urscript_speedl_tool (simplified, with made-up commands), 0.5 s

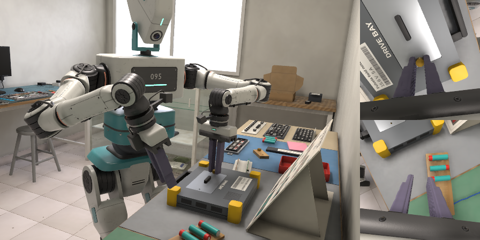R -15 340 771, 36 91 22, 51 0 -86, 28. L 147 432 1088, 0 100 -1, -74 1 67, 17. Base. Camera 492, 1 23 97, 100 -5 0

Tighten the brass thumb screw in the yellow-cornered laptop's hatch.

right: speedl(in_tool([0.000, 0.000, 0.000, 0.00, 0.00, 0.00]), a=5)
right: rq_move(199)
left: speedl(in_tool([0.001, 0.000, 0.000, -0.01, 0.01, 2.08]), a=5)
left: rq_move(232)
set_base([0.000, 0.000, 0.000])
